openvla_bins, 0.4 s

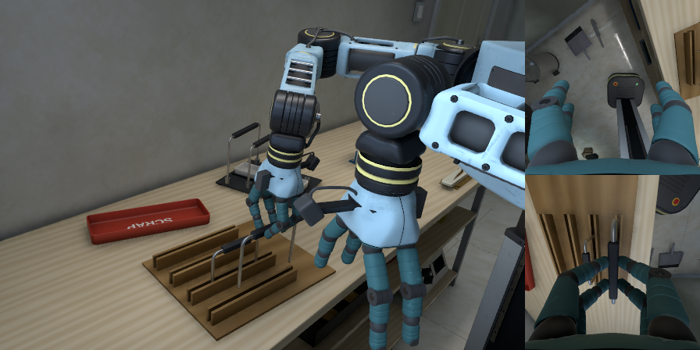R 16 92 804, -15 87 48, 67 44 -60, 7, tips 18 -10 130, 19 13 130, -19 13 130, -19 -10 130. L 109 128 483, -7 90 42, -30 -42 85, 112, tips 19 66 131, 19 -66 131, -19 -66 131, -19 66 131. Base. Camera 585, 8 -90 -42

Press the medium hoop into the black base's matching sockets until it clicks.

165 102 190 128 117 122 0 128 128 128 128 128 128 128 128 128 128 128 128 128 128 128 128 128 128 255 128 128 128 128 128 128 128 128 128 128 128 128 128 128 128
